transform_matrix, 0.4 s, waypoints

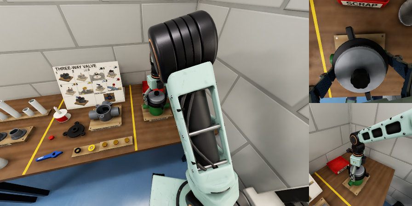R 509 200 117, 0 0 -100, 54 -84 0, 131. Camera 0 146 613, 69 9 -71, 13 -99 0
matrix: 0.840 0.543 0.000 0.509 0.542 -0.840 -0.005 0.200 -0.002 0.004 -1.000 0.117; gripper: 0.131

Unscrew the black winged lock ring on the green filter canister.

matrix: 0.087 0.996 -0.001 0.509 0.996 -0.087 -0.005 0.200 -0.005 0.000 -1.000 0.117; gripper: 0.119
